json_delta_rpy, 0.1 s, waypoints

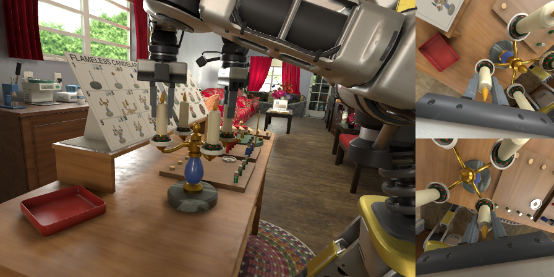R 371 -88 251, 0 0 -100, 56 -83 0, 27. L 499 53 252, 0 0 -100, -88 -47 0, 27. Base. Camera 185 567 340, 34 -91 -24, -93 -36 7

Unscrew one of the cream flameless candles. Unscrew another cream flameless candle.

{"right": {"position": {"x": 0.3, "y": 0.4, "z": -0.9}, "rotation": {"roll": 0.0, "pitch": 0.0, "yaw": 27.0}, "grip": 0.00}, "left": {"position": {"x": -0.2, "y": -0.6, "z": -1.0}, "rotation": {"roll": 0.0, "pitch": 0.0, "yaw": 27.5}, "grip": 0.00}, "base": {"forward": 0.1, "left": 0.0, "turn_left": 0.0}}
